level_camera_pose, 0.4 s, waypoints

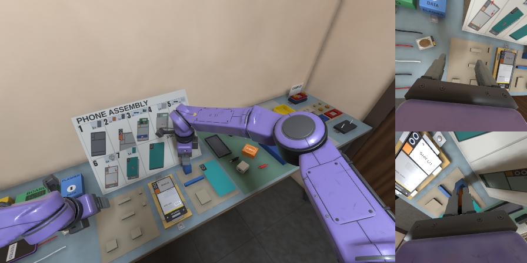R -45 573 475, 0 100 0, -2 0 100, 11. L -309 541 261, -8 87 48, 89 -15 43, 70. Base. Camera 1450, 0 66 75, 100 0 0
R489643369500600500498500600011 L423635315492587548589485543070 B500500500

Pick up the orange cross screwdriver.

R488633368500600500499500600000
